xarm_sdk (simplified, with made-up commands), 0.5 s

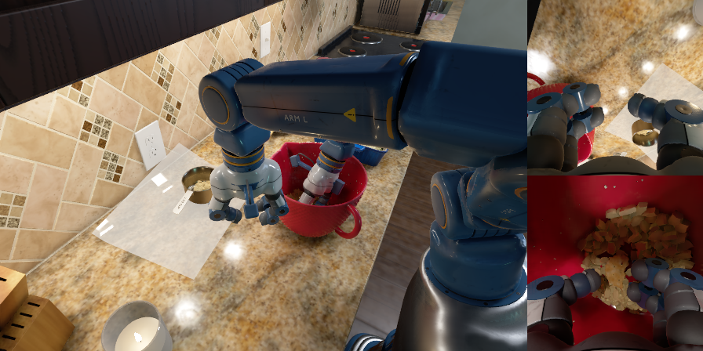R 53 458 955, -34 16 -93, 93 -10 -35, 28, tips 0 -26 108, 15 25 109, -15 24 110. L -150 495 1108, 3 -4 -100, -66 75 -5, 26, tips 0 25 108, 15 -24 110, -15 -23 109. Camera -435 306 1491, 65 37 -66, 50 -86 1
right.set_servo_cartesian([52.7, 457.7, 955.1, -159.1, -6.6, 81.6])
right.set_gripper_position(210)
right.move_thumb(0.0, -26.2, 107.7)
right.move_index(15.2, 25.0, 109.2)
right.move_middle(-15.4, 24.5, 109.7)
left.set_servo_cartesian([-150.1, 494.8, 1107.8, -177.2, -0.1, -138.6])
left.set_gripper_position(191)
left.move_thumb(0.0, 24.8, 107.5)
left.move_index(15.1, -23.7, 109.5)
left.move_middle(-15.4, -23.4, 109.3)

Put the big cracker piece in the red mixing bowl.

right.set_servo_cartesian([65.8, 451.7, 1039.0, -159.1, -6.6, 81.5])
right.set_gripper_position(213)
right.move_thumb(0.0, -26.3, 107.7)
right.move_index(15.2, 24.9, 109.4)
right.move_middle(-15.4, 24.7, 109.7)
left.set_servo_cartesian([-150.0, 494.8, 1107.8, -177.2, -0.1, -138.6])
left.set_gripper_position(193)
left.move_thumb(0.0, 25.3, 107.3)
left.move_index(14.9, -23.9, 109.4)
left.move_middle(-15.4, -23.2, 109.3)
